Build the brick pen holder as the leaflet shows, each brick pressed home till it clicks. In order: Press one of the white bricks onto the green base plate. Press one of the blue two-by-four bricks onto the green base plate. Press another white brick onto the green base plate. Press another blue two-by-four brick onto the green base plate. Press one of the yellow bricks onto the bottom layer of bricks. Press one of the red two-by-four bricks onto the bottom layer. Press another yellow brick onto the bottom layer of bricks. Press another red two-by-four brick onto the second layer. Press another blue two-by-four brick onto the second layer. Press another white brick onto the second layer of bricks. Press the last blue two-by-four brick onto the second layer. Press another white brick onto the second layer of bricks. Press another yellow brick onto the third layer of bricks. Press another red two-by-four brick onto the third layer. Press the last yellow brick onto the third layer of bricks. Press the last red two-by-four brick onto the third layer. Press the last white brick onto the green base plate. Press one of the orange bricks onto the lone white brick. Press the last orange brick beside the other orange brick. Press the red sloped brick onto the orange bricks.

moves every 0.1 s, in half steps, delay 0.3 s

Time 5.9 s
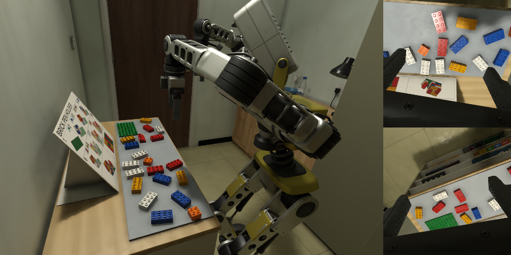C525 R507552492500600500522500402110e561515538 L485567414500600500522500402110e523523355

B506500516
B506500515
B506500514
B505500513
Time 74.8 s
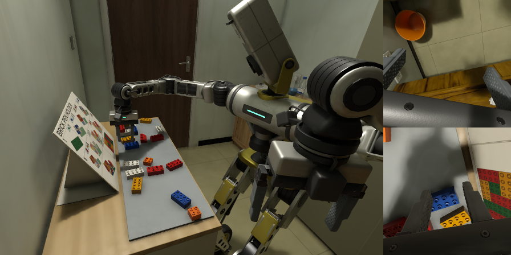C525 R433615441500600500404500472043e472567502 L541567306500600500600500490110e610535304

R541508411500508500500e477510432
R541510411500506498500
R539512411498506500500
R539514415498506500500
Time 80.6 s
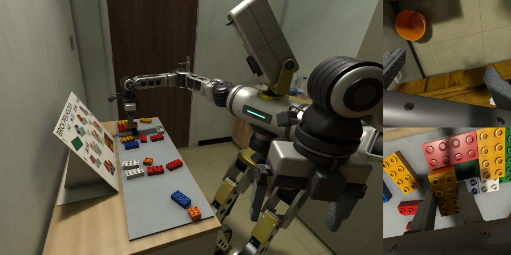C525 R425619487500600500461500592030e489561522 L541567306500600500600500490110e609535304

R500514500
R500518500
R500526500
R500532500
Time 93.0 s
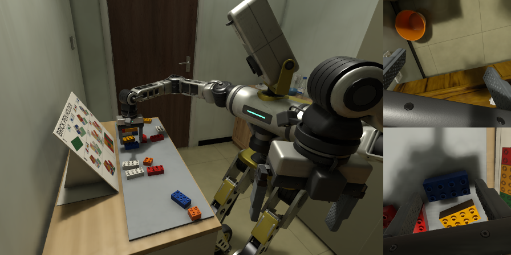C525 R434626456500600500409499458075e479567513 L541567306500600500600500490110e609536304

R500502500
R500500500500500500460
R500500500500500500460
R500500500500500500460
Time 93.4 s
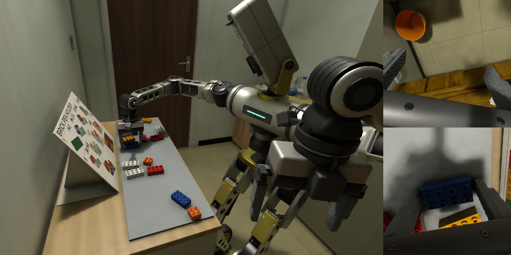C525 R434629456500600500409500458075e479568512 L541567306500600500600500490110e609536304

R500500500500500500490
R500498500500500500490
R498484500500500500490
R498468504
R492458523
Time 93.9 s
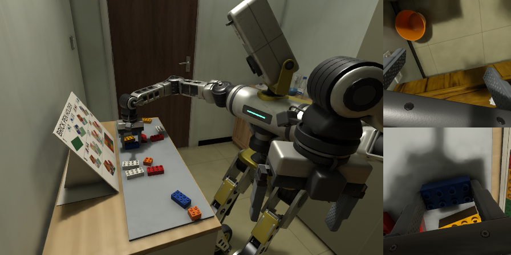C525 R434629456500600500409500458062e479568512 L541567306500600500600500490110e609536304

R486456544
R480460562
R475468573500502500500
R472476579
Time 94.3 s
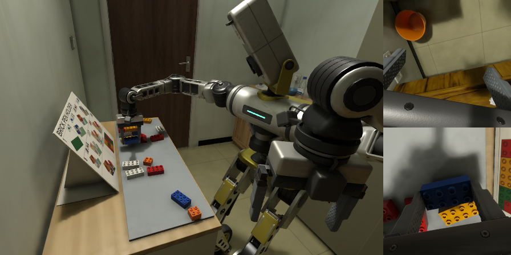C525 R433624458500600500409499458062e480567514 L541568306500600500600500490110e609536304

R472480581502502500500
R474484581
R474488581
R472492581500502500500
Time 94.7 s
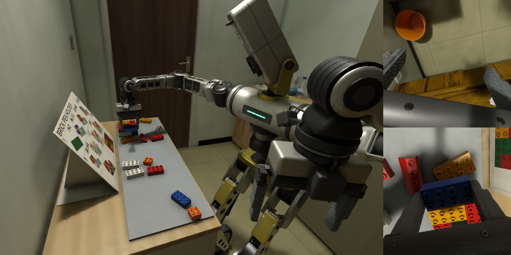C525 R428616474500600499409499459062e485563519 L541567306500600500600500490110e609536304

R474496579
R479502565
R484508544
R492512521
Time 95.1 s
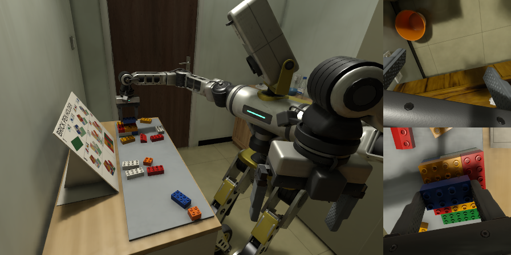C525 R421613494500600499408500460062e488561521 L541567306500600500600500490110e609536304

R499512506
R500508500
hold
R500502498
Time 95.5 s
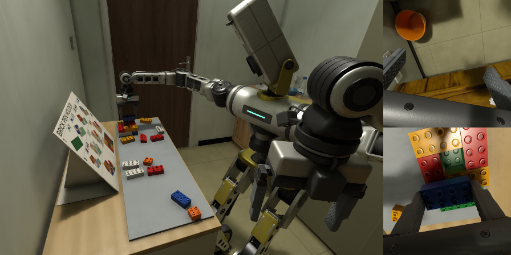C525 R419615502500600500408500460062e488561522 L541567306500600500600500490110e609536304

hold
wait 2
R502504500
R502508500500502500500
R500508500
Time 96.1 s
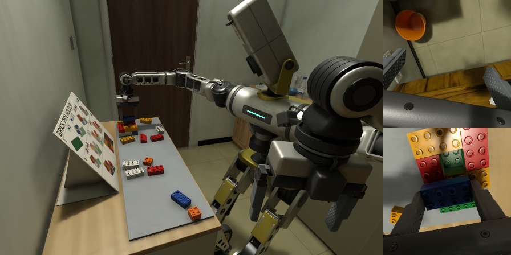C525 R419616502500600500408500460062e488561521 L541567306500600500600500490110e609536304

R500508500
R500512498
R500518500
R500528500
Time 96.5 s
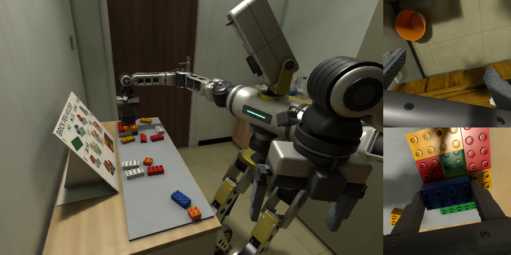C525 R419617502500600500408500461062e488561522 L541567306500600500600500490110e609536304

R500532500
R500520500
R500506500
R500504500
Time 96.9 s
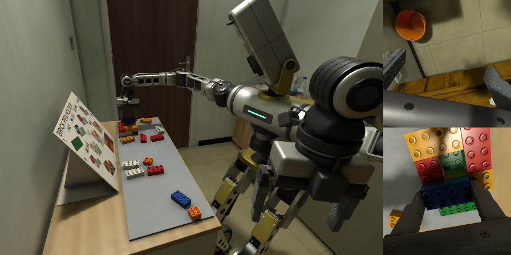C525 R419618502499600500408499461062e489561522 L542568306500600500600500490110e609535304

hold
hold
R500504500500500500510
hold
hold
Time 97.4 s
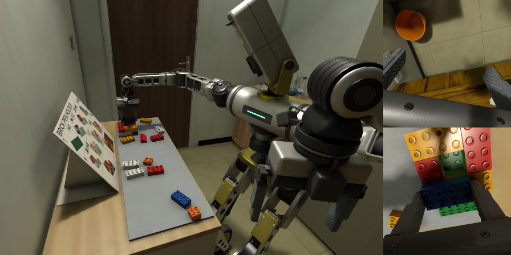C525 R419618502499600500408499461062e489561522 L541568306500600500600500490110e609536304

hold
R500496500
R500484500
R502470500
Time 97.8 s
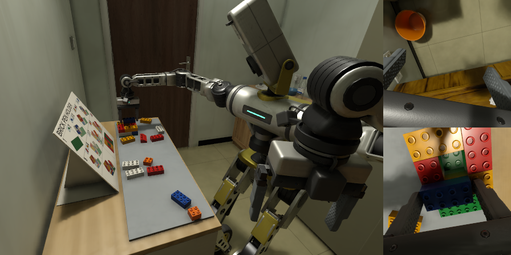C525 R419619502499600500408499461072e489561522 L541567306500600500600500490110e609536304

R510456499
R520452500500498500500
R546474499e533486527
R572502496500498498471
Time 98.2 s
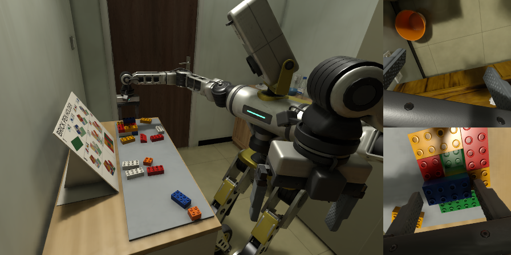C525 R419614502499600500408499461072e489560522 L541567306500600500600500490110e609535304

R582518497
R582524497
R582526497
R580528498500498500500
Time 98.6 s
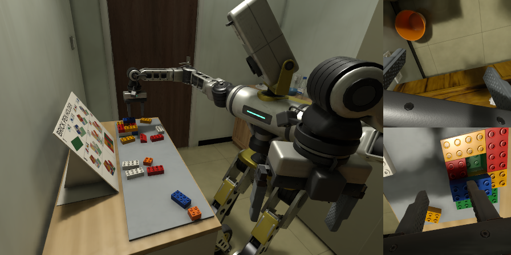C525 R431610502499600500409499460043e497557527 L541567306500600500600500490110e609536304

R578530498e560480518
R574532496e552488513
R558532498
R540526500500498498500
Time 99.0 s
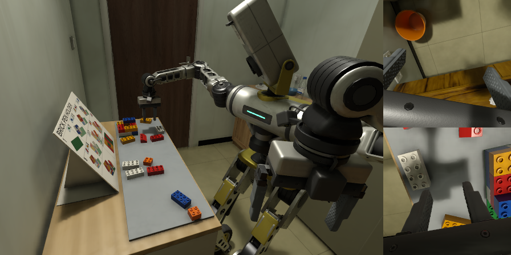C525 R449616501499600500409499459043e511550533 L541567306500600500600500490110e609536304

R520516500
hold
hold
hold
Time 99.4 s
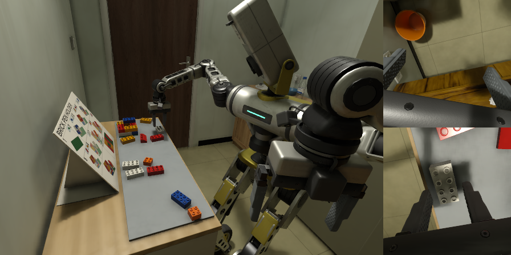C525 R461623500500600500409500458043e521547535 L541567306500600500600500490110e609536304

hold
R500518500
R500536500
R500534500
R500520500
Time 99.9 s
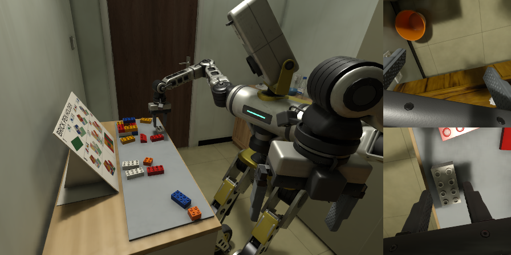C525 R461623500500600500409500458043e521547535 L541567306500600500600500490110e609536304

R500508500
hold
hold
R500500500500500500460
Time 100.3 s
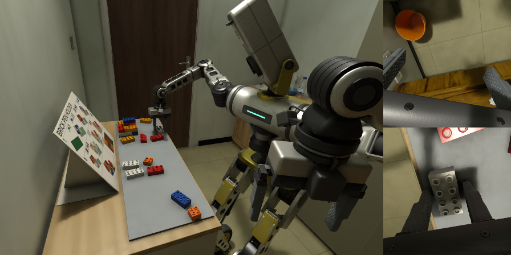C525 R461629500500600500409500458043e519548535 L541567306500600500600500490110e609536304

R500500500500500500460
R500500500500500500460
hold
R500492500
R498478500
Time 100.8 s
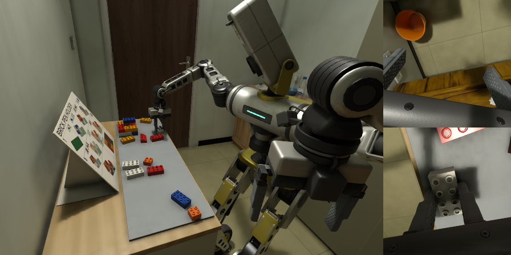C525 R461629500500600500409500458030e518548535 L541567306500600500600500490110e609536304

R488462497500502500500
R473448493
R457446488
R442452486
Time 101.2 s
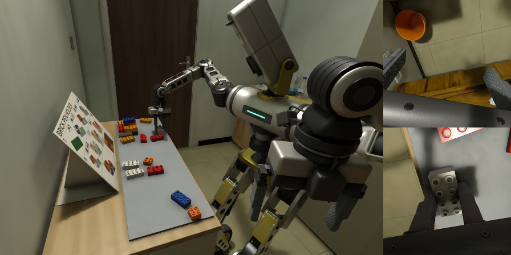C525 R461628500500600500409500458030e519547535 L541567306500600500600500490110e609536304

R434462485500502500500e446526488
R430468481
R426472482
R424480482
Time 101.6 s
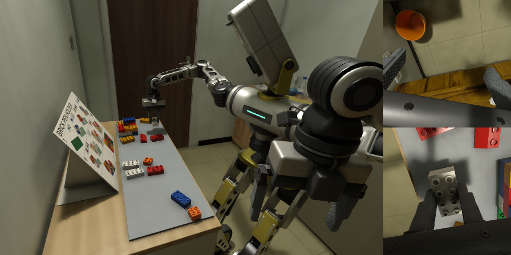C525 R451616498500600500409500459030e513549534 L541567306500600500600500490110e609536304

R432490483500502502500
R448500487
R467506493
R486508497
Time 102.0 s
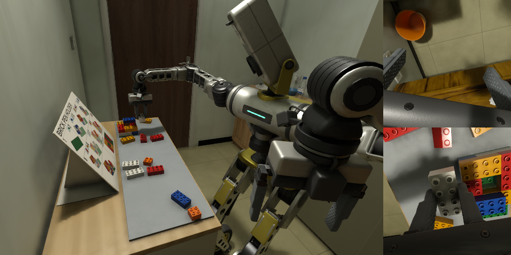C525 R435610494500600499408500460030e499555528 L541567306500600500600500490110e609535304

R496508500
R500506500
hold
hold
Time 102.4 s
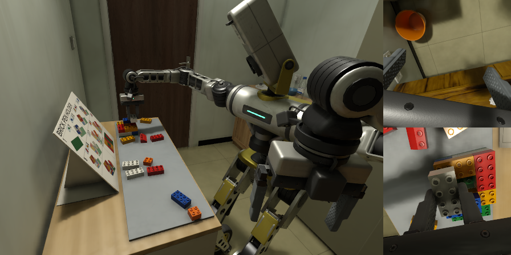C525 R427611492500600500408500460030e492558524 L541568306500600500600500490110e609535304

hold
R502514500
R502524498502500500500
R500524500
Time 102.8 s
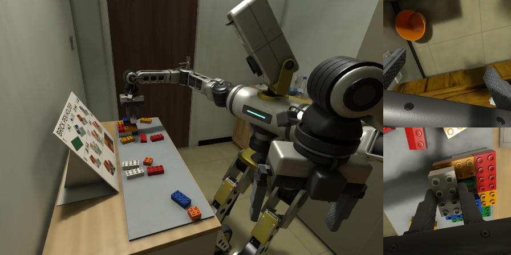C525 R427611492500600500408499460030e492558524 L541567306500600500600500490110e609535304

R498520502
R498514502
R500510500
R500512500
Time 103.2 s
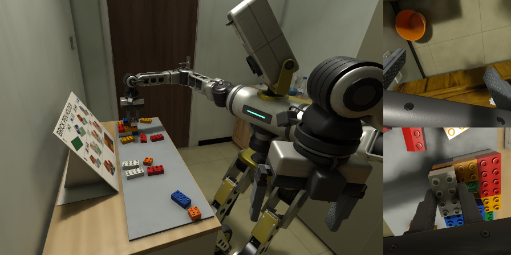C525 R427615492500600501408500460030e492559524 L541567306500600500600500490110e609535304

R500518500
R500526500
R500532500500500498500
R500518500
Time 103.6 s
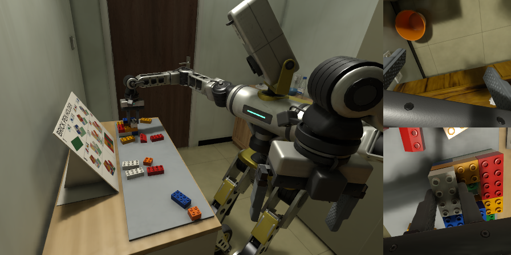C525 R427617493499600500408500461030e492559524 L541567306500600500600500490110e609535304

R500506500
R500504500
hold
hold
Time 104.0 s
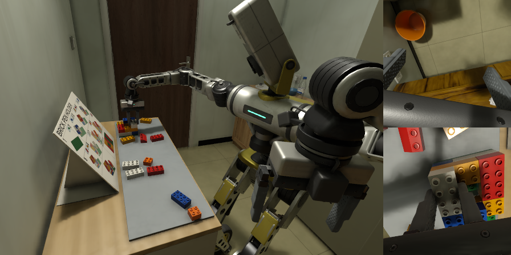C525 R427618493499600500408499461030e492559524 L542568306500600500600500490110e609535304

hold
R500504500500500500510
hold
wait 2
R500490500500500500503
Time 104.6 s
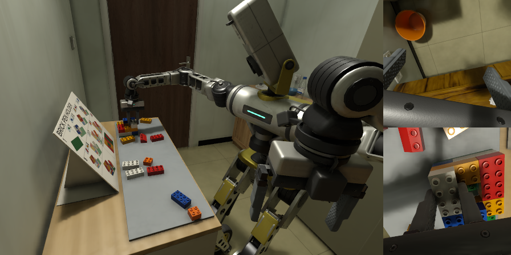C525 R427618493499600500408499461032e492559524 L541567306500600500600500490110e609535304

R500476500
R505464491
R515460474500496500500
R529468451500494500500
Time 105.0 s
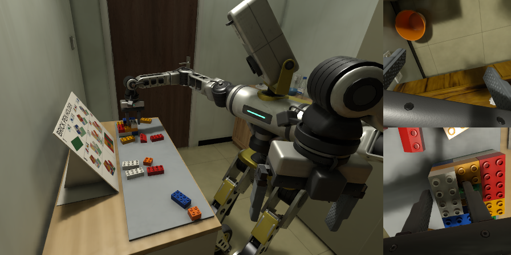C525 R427618493500600500408500461043e492559524 L541567306500600500600500490110e609535304

R543482427500492500500
R551494414500490498500
R555500410500490498500
R555502410500490500500
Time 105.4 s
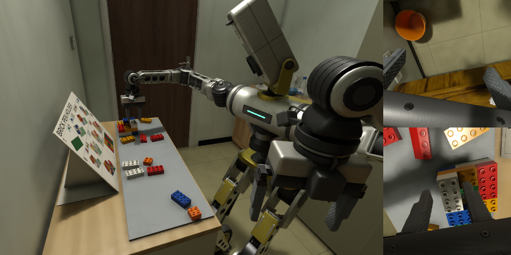C525 R431610487499600500409499459043e493558525 L541567306500600500600500490110e609535304

R553502410500490500500
R553504410500492498500
R553504410500492498500
R553506408498490500500e455520456
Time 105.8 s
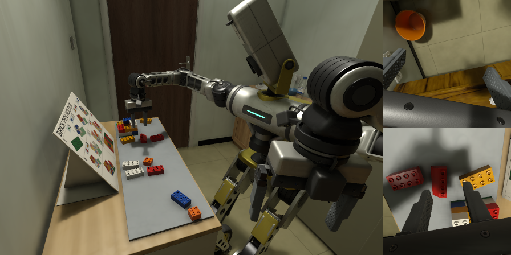C525 R441610470500600500412500453043e489560522 L541567306500600500600500490110e609535304

R553506410498490500500
R553506410500490500500
R555510410500490498500
R555510410500490498500
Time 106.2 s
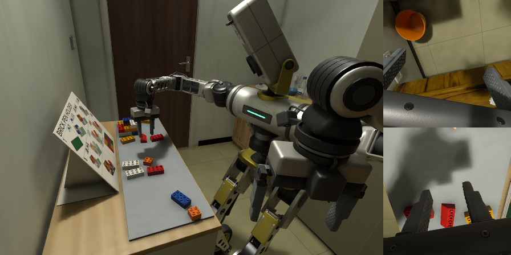C525 R453610449500600501415500447043e480565514 L541567306500600500600500490110e609535304

R553510410500490500500
R553510410498492500500
R553510412498492500500
R553512410500490500500e476504404
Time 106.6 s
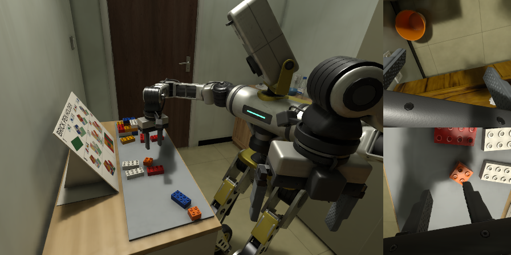C525 R466612427500600501421500439043e469571497 L541567306500600500600500490110e609535304

R553512410500490500500e483494397
R553514410500490498500e492500400
R553516412498490498500
R551518414498490500500
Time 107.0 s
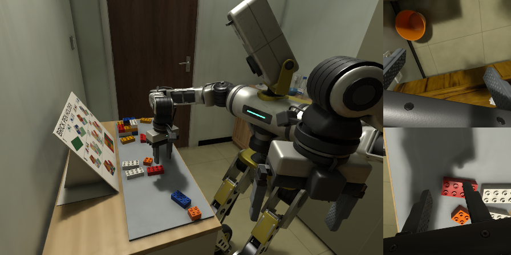C525 R477614409500600500424500435043e463575475 L541567306500600500600500490110e609535304

R546518421498490500500
R537520436498492500500
R527522455500494500500
R517518474500496500500
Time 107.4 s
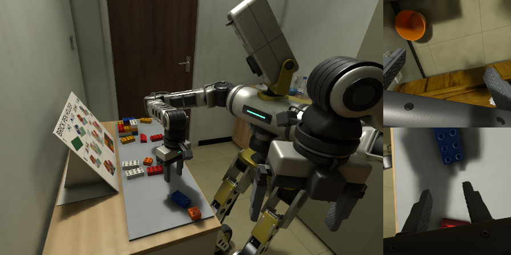C525 R488618389500600500430500429043e463576453 L541567306500600500600500490110e609535304

R507508489
hold
hold
hold
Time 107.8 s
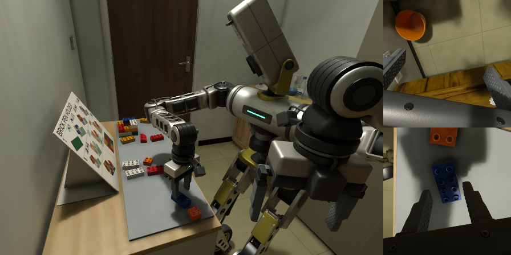C525 R496622376500600501434500425043e466578441 L541567306500600500600500490110e609536304

R500518500
R498536500
R498534500
R500520500
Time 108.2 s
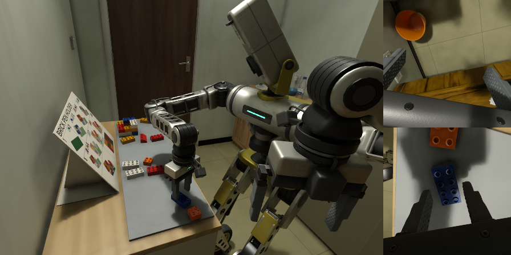C525 R496623376500600500434500425043e466578441 L541567306500600500600500490110e609536304

hold
R500502500
R500500500500500500460
R500500500500500500460
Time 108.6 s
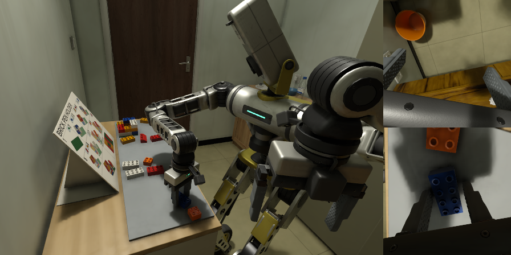C525 R496629376500600500434500425043e466581442 L541567306500600500600500490110e609536304

R500500500500500500469
hold
R500498500
R498486502500510500500
R495472509500520500500
R481466526500528500500
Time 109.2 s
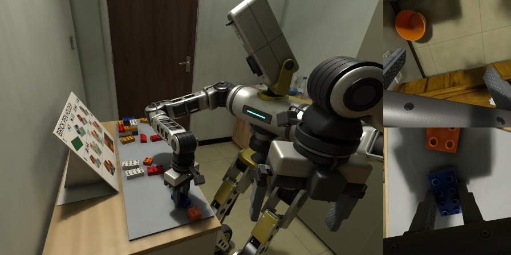C525 R496629376500600500434500425030e466581442 L541567306500600500600500490110e609536304

R467464546500534500500
R456468561500536500500
R451474568500536500500
R447478570500536500500
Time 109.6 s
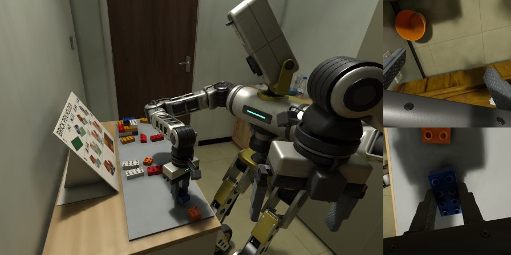C525 R494624379500600500424500435030e465579444 L541568306500600500600500490110e609536304

R447480572502536500500
R447482574502536500500
R445482572500536500500
R445484572500536500500
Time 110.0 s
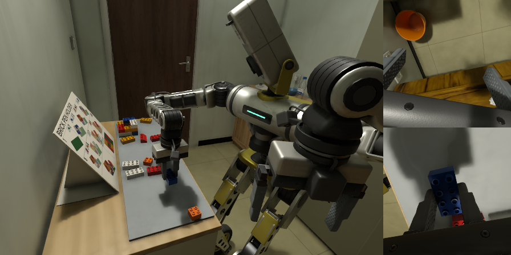C525 R484618393500600499409499458030e462576461 L541567306500600500600500490110e609536304

R447486574502536500500
R447488574502536500500
R447488574500538500500
R445490572500538500500
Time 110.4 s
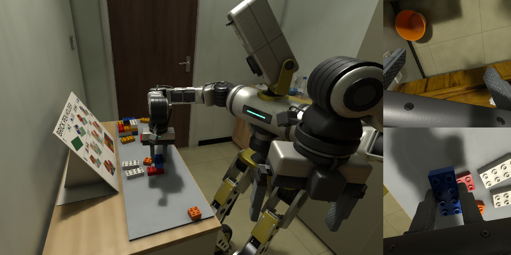C525 R472614410500600499401500485030e463573480 L541567306500600500600500490110e609536304

R445490572500536500500
R445490574500536500500
R445490574502536500500
R445492574502536500500
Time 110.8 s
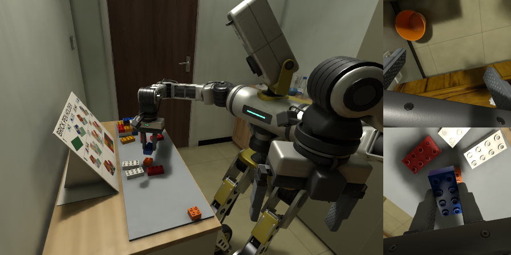C525 R461612424500600500401500510030e469570497 L541567306500600500600500490110e609536304

R445492574500536502500
R447492574500536502500
R447494572500536500500
R445496572500536500500
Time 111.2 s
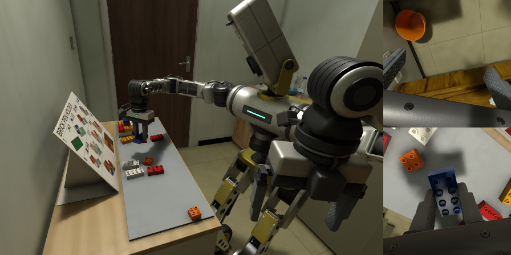C525 R449610440501600500407501537030e476566508 L541567306500600500600500490110e609536304

R445496574502536500500
R445496574502536502500
R445498574500536502500
R447502572500538500500
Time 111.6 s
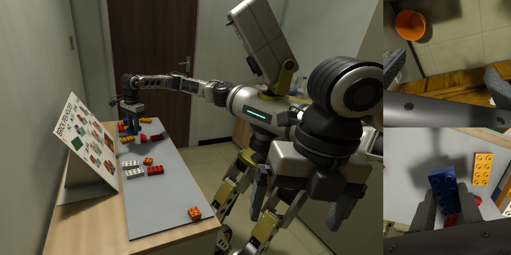C525 R436608459500600499424501565030e481564514 L541567306500600500600500490110e609536304

R451506568500536500500
R461510552502530502500
R474514537502522502500
R486514518500512500500
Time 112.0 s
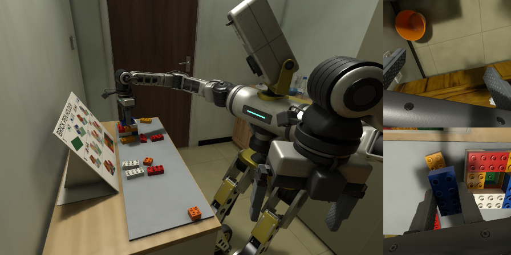C525 R424608476500600499445501584030e482563516 L541567306500600500600500490110e609536304

R496512504
R500508500
hold
hold
